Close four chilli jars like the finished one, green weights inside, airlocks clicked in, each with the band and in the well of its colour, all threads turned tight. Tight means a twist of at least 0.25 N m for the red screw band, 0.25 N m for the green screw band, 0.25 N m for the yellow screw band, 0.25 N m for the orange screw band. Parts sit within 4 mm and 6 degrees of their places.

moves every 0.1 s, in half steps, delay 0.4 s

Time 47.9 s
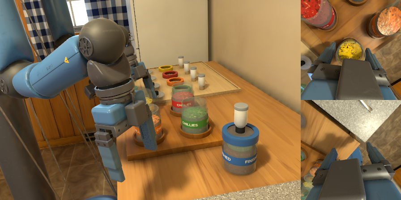C523 R483577343512599492443500418094e413543391 L484587435527594478436500423094e407543499

L499448504
L497434511503498501500
L492440534504490505490
L483460566507482508500
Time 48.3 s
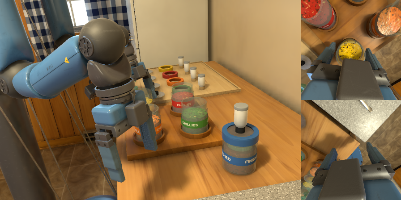C523 R483577343512599492443500418094e413543391 L483585436527594478436500423094e407543499

L478486587508478512477
L476508594508476512500
L474520595508476512463
L473524593509476514500
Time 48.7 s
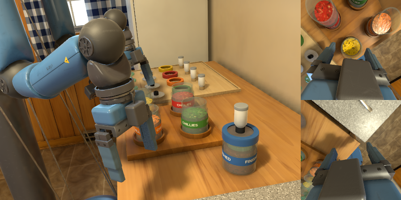C523 R483577343512599492443500418094e413543391 L482573441526595481440500420094e407543500

L474528590507476515477
L474530590506476513500
L476538581506478511495
L480548569506482511500
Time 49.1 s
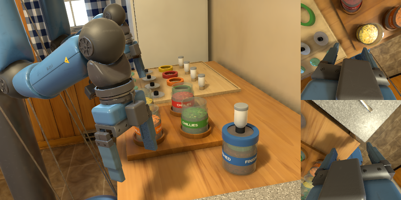C523 R483577344512599492443500418094e413543391 L476574462519598490455500411060e399543505

L485550553502486508500
L490544533502490506500
L496528514
L499512504
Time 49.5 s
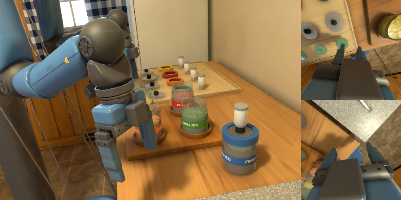C523 R483577343512599492443500418094e413543391 L471584482509600497473500404039e390542506

hold
hold
hold
L500518500
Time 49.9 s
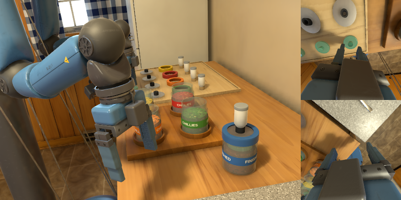C523 R483577344512599492443500418094e413543391 L469590487507600498477500403039e388542506

L501536497
L501538497
L500532500
L500520500
